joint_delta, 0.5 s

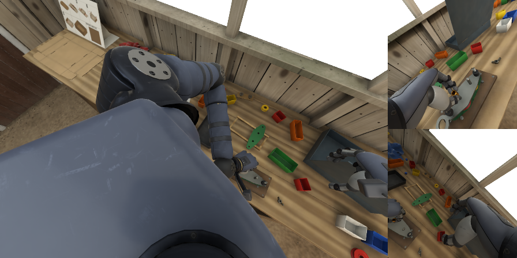R joints 49 39 -48 130 52 -87 31, 440 -81 1183, -1 0 -100, 77 63 0, 60, tips 15 9 124, 24 84 125, 6 85 126, -10 40 65, -22 38 59. L joints 52 25 -120 121 -9 -89 122, 326 29 935, 12 -15 -98, -99 -1 -12, 8, tips 15 -34 124, 24 -57 125, 7 -57 125, -10 -42 56, -22 -42 51. Torso joints 900. Base. Head 62 66. Camera 78 52 1588, 19 36 -91, 88 -47 0

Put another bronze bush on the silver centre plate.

R501499500500500499501501t500500500i500500500m500500500r500500500l500500500 L478494490452477530516492t501490497i499505498m499505498r500500501l500500500 B500500500
